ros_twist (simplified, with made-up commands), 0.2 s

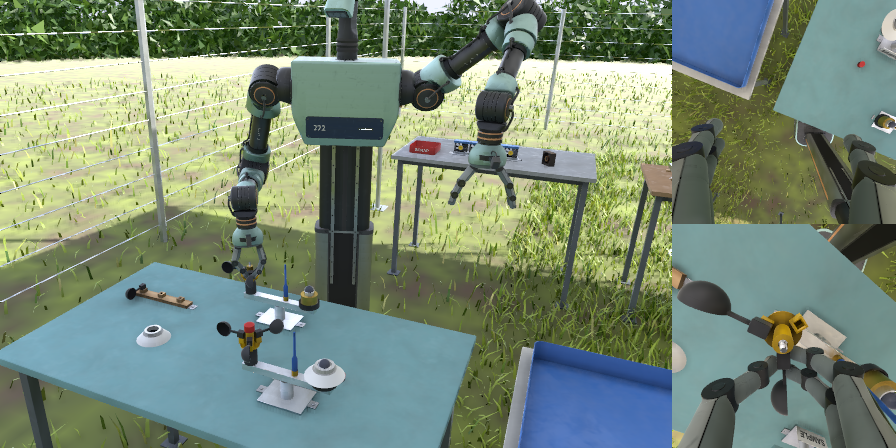R 279 -264 156, 3 4 -100, -28 96 3, 6, tips 0 -13 145, 12 12 146, -12 7 146. L 411 363 452, 0 0 -100, 0 -100 0, 126, tips 0 75 145, 12 -74 147, -12 -74 147. Base. Camera 1724 58 885, -93 -4 -36, -5 100 2

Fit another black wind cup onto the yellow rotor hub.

right_twist: {linear: {x: -0.001, y: -0.001, z: 0.002}, angular: {x: 0.00, y: 0.00, z: 0.00}}
right_gripper: {position: 0.000}
right_thumb: {thumb_x: 0.000, thumb_y: -0.021, thumb_z: 0.013}
right_index: {index_x: 0.000, index_y: 0.016, index_z: 0.007}
right_middle: {middle_x: 0.000, middle_y: 0.017, middle_z: 0.009}
left_twist: {linear: {x: 0.000, y: 0.000, z: 0.000}, angular: {x: 0.00, y: 0.00, z: 0.00}}
left_gripper: {position: 0.126}
left_thumb: {thumb_x: 0.000, thumb_y: 0.000, thumb_z: 0.000}
left_index: {index_x: 0.000, index_y: 0.000, index_z: 0.000}
left_middle: {middle_x: 0.000, middle_y: 0.000, middle_z: 0.000}
cmd_vel: {linear: {x: 0.000, y: 0.000}, angular: {z: 0.00}}
